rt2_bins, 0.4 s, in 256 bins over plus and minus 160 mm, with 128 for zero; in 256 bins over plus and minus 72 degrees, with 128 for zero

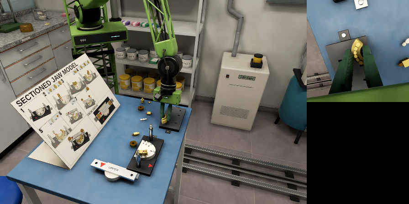R 913 193 895, 20 -16 -97, -61 -79 0, 19. Base. Camera 1601 -105 1513, -77 28 -57, 34 94 -1

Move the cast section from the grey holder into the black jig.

0 146 114 182 128 128 128 255 128 128 128
